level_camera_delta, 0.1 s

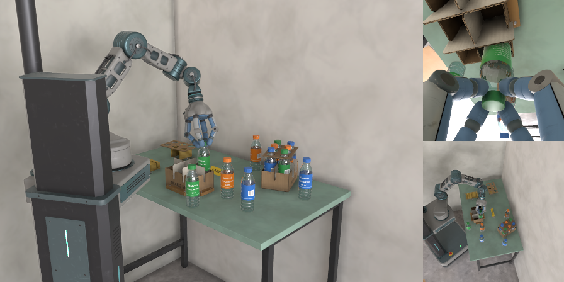R -34 509 1658, 17 90 -39, 95 -25 -17, 24, tips 0 -21 156, 22 0 157, 0 21 156, -21 0 157. Base. Camera 696, 0 29 96, 100 1 0

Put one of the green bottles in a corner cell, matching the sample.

R500510500500522500486t500512495i479499489m500482490r519499491 B500500500
